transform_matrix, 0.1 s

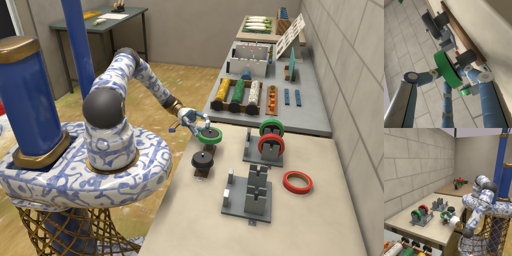R 303 336 861, 73 -68 -9, 56 66 -50, 26, tips 0 -20 145, 22 14 146, -16 8 144. Base. Camera 395 -647 1505, -12 83 -54, 99 15 1
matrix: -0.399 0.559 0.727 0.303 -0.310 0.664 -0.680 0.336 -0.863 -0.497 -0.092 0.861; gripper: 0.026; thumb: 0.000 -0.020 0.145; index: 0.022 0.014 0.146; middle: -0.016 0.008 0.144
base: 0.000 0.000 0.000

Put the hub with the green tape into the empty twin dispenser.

matrix: -0.393 0.563 0.727 0.302 -0.323 0.656 -0.682 0.337 -0.861 -0.503 -0.075 0.872; gripper: 0.013; thumb: 0.000 -0.015 0.144; index: 0.011 0.007 0.142; middle: -0.012 0.007 0.143
